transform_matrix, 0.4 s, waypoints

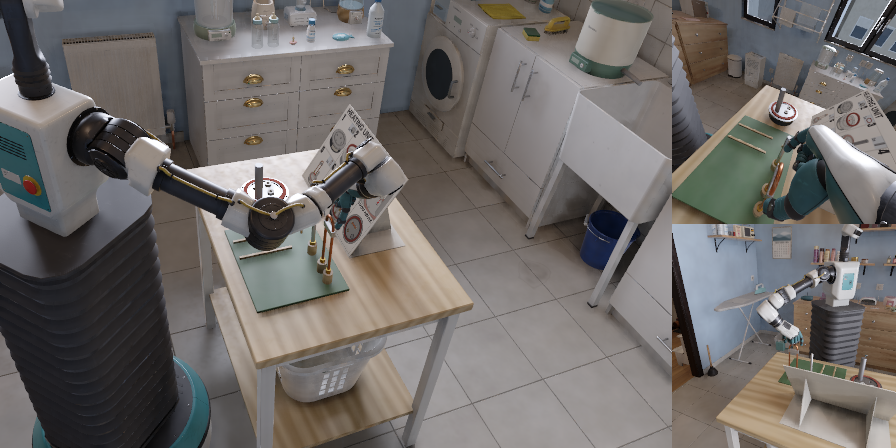R 370 -513 239, -25 23 -94, 66 75 0, 49, tips 15 3 124, 15 90 125, 7 44 74, -10 40 66, -21 39 59. Base. Camera -731 -965 1233, 70 28 -65, 44 -89 9
matrix: -0.705 0.662 -0.255 0.370 0.622 0.750 0.226 -0.513 0.341 0.001 -0.940 0.239; gripper: 0.049; thumb: 0.015 0.003 0.124; index: 0.015 0.090 0.125; middle: 0.007 0.044 0.074; ring: -0.010 0.040 0.066; little: -0.021 0.039 0.059
base: 0.000 0.000 0.000

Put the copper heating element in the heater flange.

matrix: -0.706 0.661 -0.255 0.370 0.621 0.750 0.226 -0.514 0.341 0.001 -0.940 0.194; little: -0.021 0.040 0.060
